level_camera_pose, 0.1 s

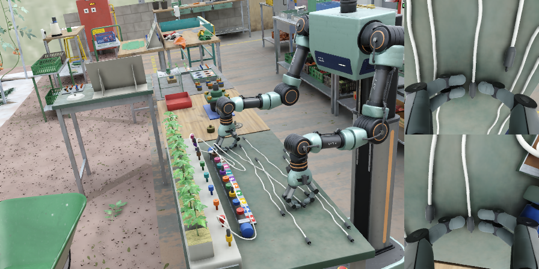R 22 844 1731, -4 100 8, -88 0 -48, 20, tips 0 -19 130, 12 18 130, -12 18 131. L 258 844 1212, 2 100 -9, 96 1 28, 20, tips 0 19 130, 12 -18 130, -12 -18 131. Base. Camera 843, -5 40 92, 99 12 0
R506711683496600508412500452020t500500500i500500500m500500500 L565711553502600491596501528020t500500500i500500500m500500500 B500500500

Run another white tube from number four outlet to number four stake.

R506711683496600508412500452013t500505500i500496501m500495500 L565711553502600491596500528013t500496500i500504501m500505500
